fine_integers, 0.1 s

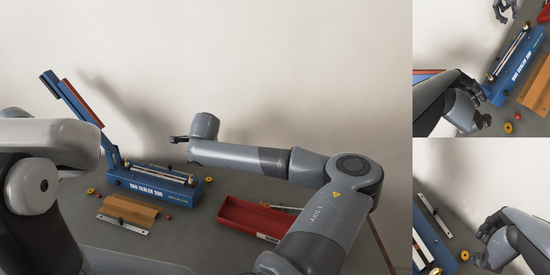R 609 -22 140, 5 1 -100, 98 18 5, 26, tips 17 26 123, 25 69 124, 6 68 124, -13 40 66. L 484 348 167, 8 4 -100, -86 51 -5, 23, tips 17 -28 123, 25 -67 124, 6 -66 124, -13 -40 66. Camera -59 -194 673, 82 19 -55, 22 -98 -2
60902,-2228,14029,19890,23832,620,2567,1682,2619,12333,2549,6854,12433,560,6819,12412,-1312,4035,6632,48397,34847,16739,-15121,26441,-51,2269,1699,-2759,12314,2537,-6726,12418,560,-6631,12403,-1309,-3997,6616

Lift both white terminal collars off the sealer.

58115,-901,14415,21726,22227,486,2631,1661,2567,12343,2545,6895,12394,560,6847,12421,-1314,4036,6640,48251,31162,17321,-16776,25567,-10,2441,1699,-2559,12314,2537,-6826,12418,560,-6831,12403,-1309,-3997,6716
